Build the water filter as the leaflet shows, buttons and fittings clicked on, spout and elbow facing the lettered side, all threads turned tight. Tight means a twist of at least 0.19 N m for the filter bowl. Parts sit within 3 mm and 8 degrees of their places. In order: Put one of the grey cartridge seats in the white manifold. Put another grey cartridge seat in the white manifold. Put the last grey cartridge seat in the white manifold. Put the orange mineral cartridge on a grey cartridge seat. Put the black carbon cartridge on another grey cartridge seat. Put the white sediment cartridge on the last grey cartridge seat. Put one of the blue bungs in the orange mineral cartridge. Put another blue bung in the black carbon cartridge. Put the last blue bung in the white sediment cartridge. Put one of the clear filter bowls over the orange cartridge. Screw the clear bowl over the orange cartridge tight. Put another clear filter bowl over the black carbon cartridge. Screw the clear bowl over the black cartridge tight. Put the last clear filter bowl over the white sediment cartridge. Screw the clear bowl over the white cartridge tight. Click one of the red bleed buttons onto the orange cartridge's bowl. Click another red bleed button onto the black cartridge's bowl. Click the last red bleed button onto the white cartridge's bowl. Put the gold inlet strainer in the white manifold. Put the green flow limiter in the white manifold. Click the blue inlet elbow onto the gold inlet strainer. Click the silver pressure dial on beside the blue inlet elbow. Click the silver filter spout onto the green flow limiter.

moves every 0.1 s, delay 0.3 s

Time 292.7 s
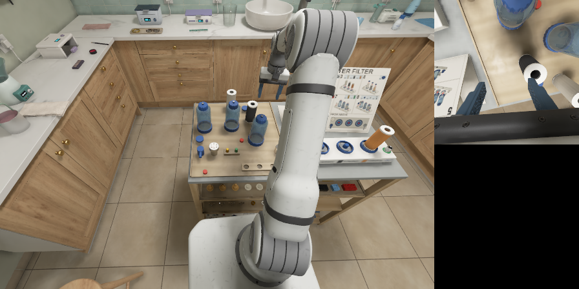C552 R554632422500600500401500516067e542535337

R494510503
R498504500
hold
R500499500
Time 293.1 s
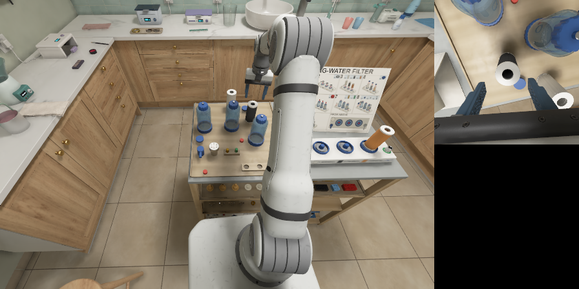C552 R543637427500600500401500516067e536539342

hold
R500505499
R499514496
R499522495
R499526496
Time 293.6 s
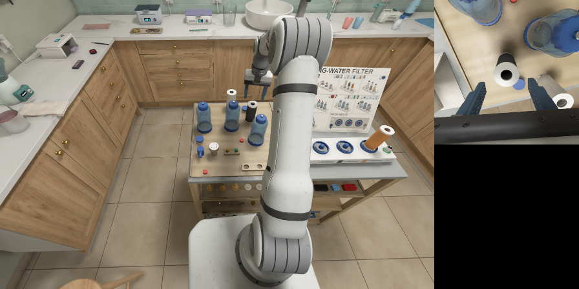C552 R542637427500600500401500516067e536540343

R500526499
R500525500
R500518500
hold
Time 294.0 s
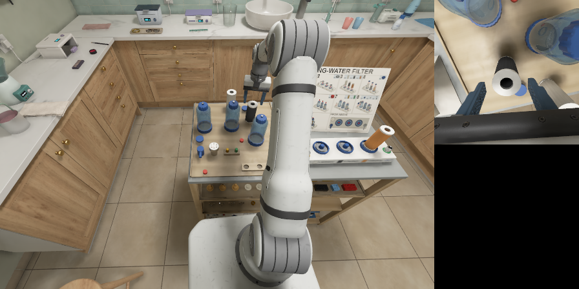C552 R542644426500600500401500516067e536541344

hold
hold
R500500500500500500473
hold
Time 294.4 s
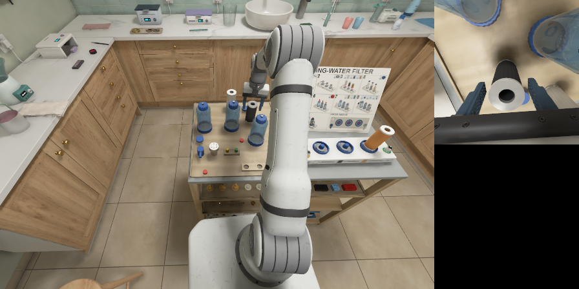C552 R542652426500600500401500516067e536544347

hold
hold
hold
hold
hold
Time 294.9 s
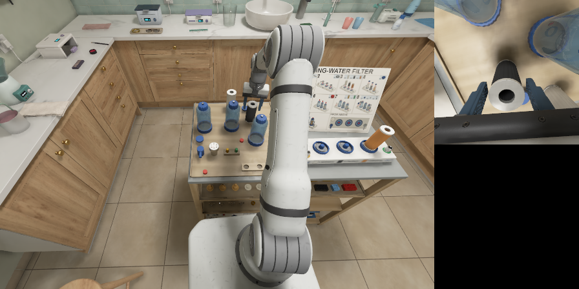C552 R542652426500600500401500516057e536544347

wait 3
R503490498
R508482496
R523477488
R538479480
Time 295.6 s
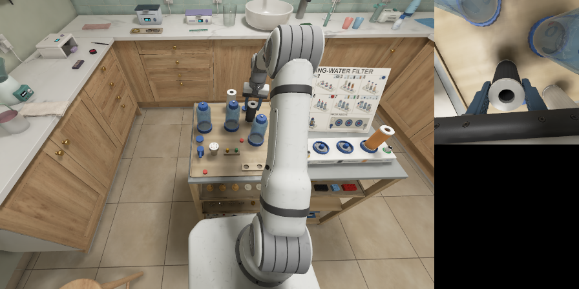C552 R542652426500600500401500516048e536544347

R548480475
R550480474
R551481474
R552483474
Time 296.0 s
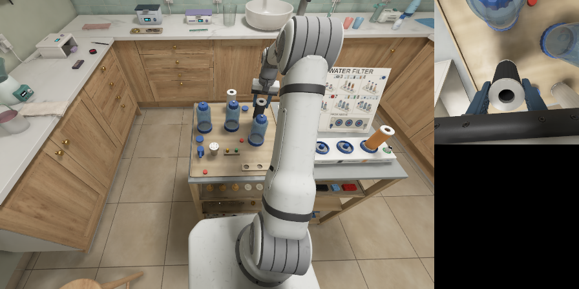C552 R553644420500600500401500516048e540539341

R552486472
R552488472
R552491472
R553493473
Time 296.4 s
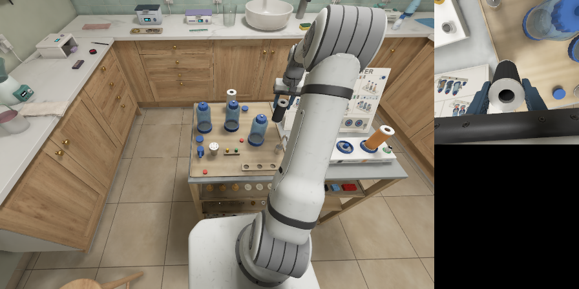C552 R573637409500600500401499516048e548533333

R553496473
R553498472
R553499472
R553499473
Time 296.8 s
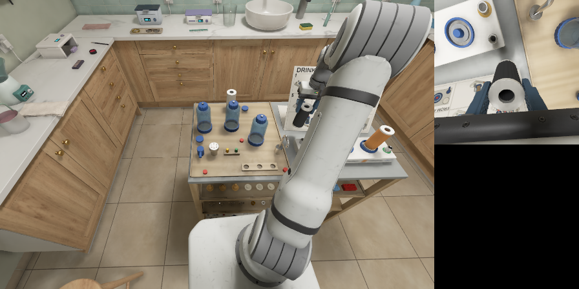C552 R595633398499600500401500516048e557530326

R554499473
R553500473
R551500473
R548500475
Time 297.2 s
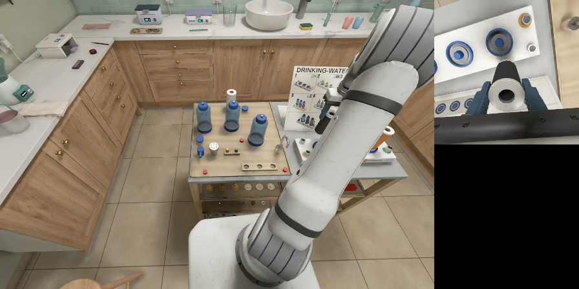C552 R616633387500600500401500516048e566530321

R537501480
R525502487
R512501494
hold
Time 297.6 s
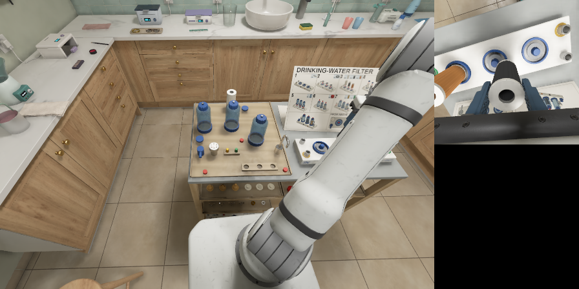C552 R636633376499600500401500516048e576533318

hold
R499499500
hold
R500499500
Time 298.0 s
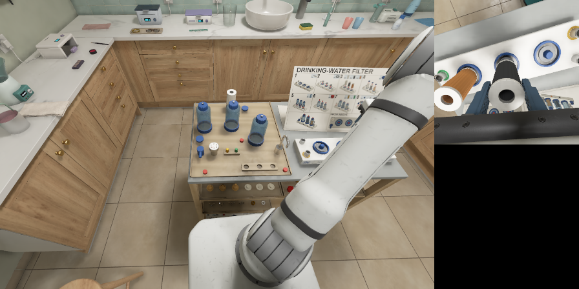C552 R641634373500600500401500516048e579535317

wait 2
R500506500
R500511500
R501513500
R501510500
R500509499
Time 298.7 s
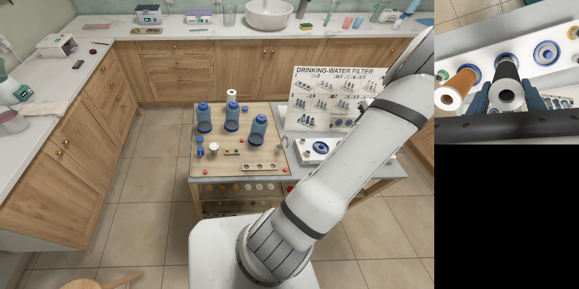C552 R641634374500600500401500516048e579535317

R499510499
R500510500
R500508500
R500504500
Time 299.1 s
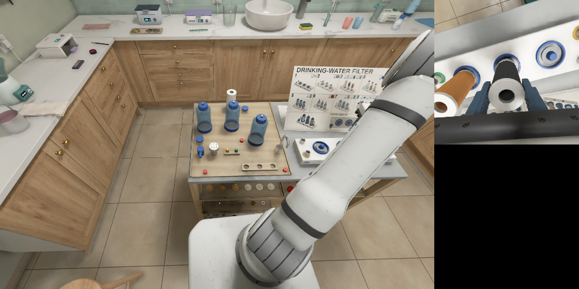C552 R641639374500600500401500516048e581536318

hold
hold
R500501500
R500500500500500500511
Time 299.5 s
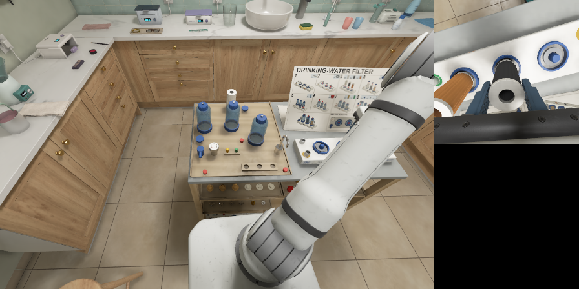C552 R641642374500600500401500516048e582537319

hold
hold
hold
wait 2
R500489500
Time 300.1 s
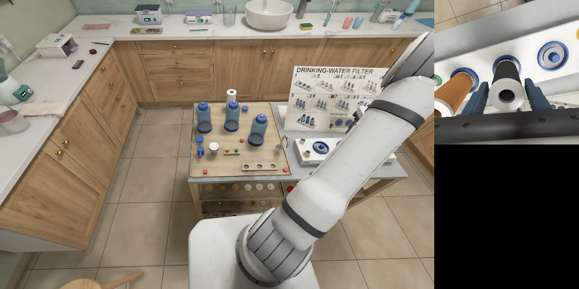C552 R641642373500600500401500516060e581537319

R500476500
R500460500
R496454501500500500508
R481464511
R463482522
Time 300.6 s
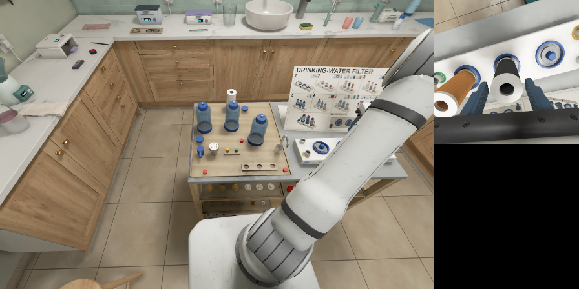C552 R641636374500600500401500516059e580536318

R452495530
R450499531
R449500530
R449500531
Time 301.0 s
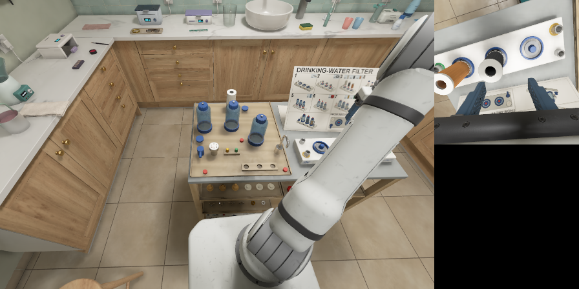C552 R634624378500600500401500516067e574531316

R449499532
R449500531
R449500530
R449500531
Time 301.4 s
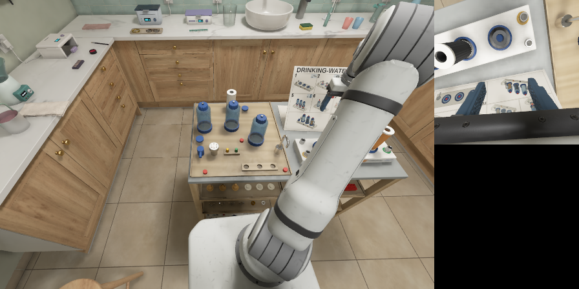C552 R611624392500600500401501516067e564529320

R450500531
R450500531
R449501530
R449502531
